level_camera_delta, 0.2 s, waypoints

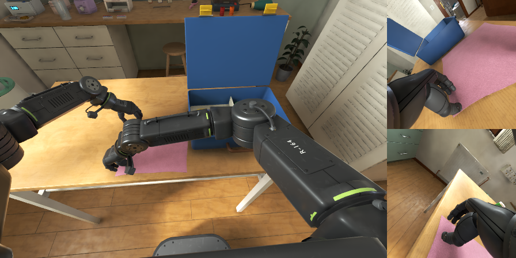R -247 517 236, 0 100 0, -100 0 4, 27, tips 12 20 104, 18 59 106, 3 59 105, -11 60 102, -23 61 92. L -256 518 444, 1 100 0, -98 0 -20, 27, tips 13 -20 105, 18 -59 105, 3 -59 106, -11 -60 102, -23 -61 92. Base. Camera 541, 0 79 62, 100 0 0

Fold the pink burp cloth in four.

R501509501500500500499t500500500i500500500m500500500r500500500l500500500 L500509501500500500499t500500500i500500500m500500500r500500500l500500500 B500500500
